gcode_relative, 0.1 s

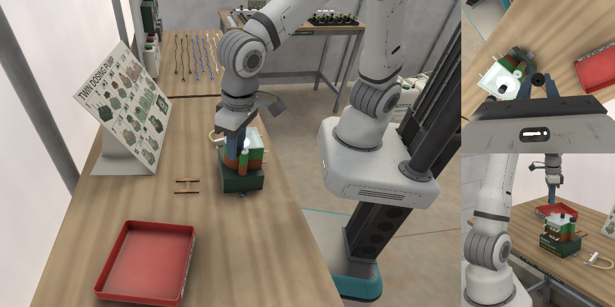R 442 323 183, 0 -1 -100, 34 94 -1, 27. Base. Camera 388 801 575, 10 -76 -64, -99 -16 3

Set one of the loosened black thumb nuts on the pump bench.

G91 G1 X2.0 Y6.2 Z-10.3 A0.2 B0.1 C-11.4 S17.1
